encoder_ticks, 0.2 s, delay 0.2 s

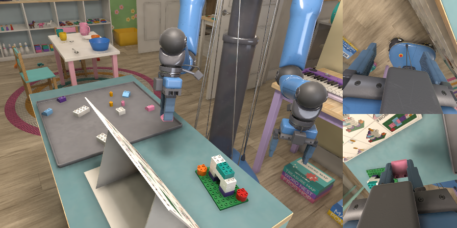R joints -6 19 108 0 -112 62, 565 -170 978, 25 2 -97, -81 -55 -22, 30. L joints 2 10 100 0 -110 -2, 491 228 865, 0 0 -100, 0 -100 0, 94. Torso joints 700. Base. Camera 1198 21 1394, -82 -23 -53, -29 96 4
1985,2266,3272,2046,774,2755,30,2067,2163,3187,2048,794,2029,94,700,0,0,2048

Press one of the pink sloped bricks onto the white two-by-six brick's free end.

1933,2322,3223,2049,771,2609,0,2067,2163,3187,2048,794,2029,94,700,0,0,2048
